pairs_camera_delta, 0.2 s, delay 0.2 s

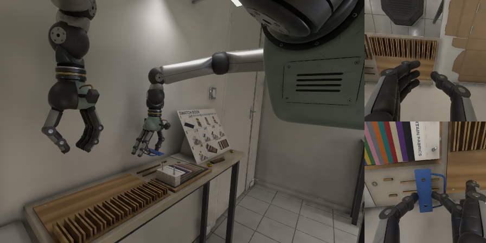R -129 122 792, -7 99 12, -62 5 -78, 25, tips 0 -23 145, 23 87 141, 0 20 147, -23 83 143. L -254 54 428, -4 99 14, -63 9 -77, 21, tips 0 20 144, 23 -19 147, 0 -19 147, -23 -18 146. Base. Camera 1166, 5 -99 -14

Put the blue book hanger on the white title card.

R: position x=+39 y=-6 z=-81 rotation rx=-0.2 ry=+0.1 rz=-0.3 grip=-14 thumb thumb_x=+0 thumb_y=+10 thumb_z=-3 index index_x=+0 index_y=+0 index_z=+0 middle middle_x=+0 middle_y=-14 middle_z=-5 ring ring_x=+0 ring_y=-1 ring_z=+0 | L: position x=+0 y=+0 z=-1 grip=+1 thumb thumb_x=+0 thumb_y=+0 thumb_z=+0 index index_x=+0 index_y=+0 index_z=+0 middle middle_x=+0 middle_y=+0 middle_z=+0 ring ring_x=+0 ring_y=+0 ring_z=+0 | base forward=+0 left=+0 turn_left=+0.0
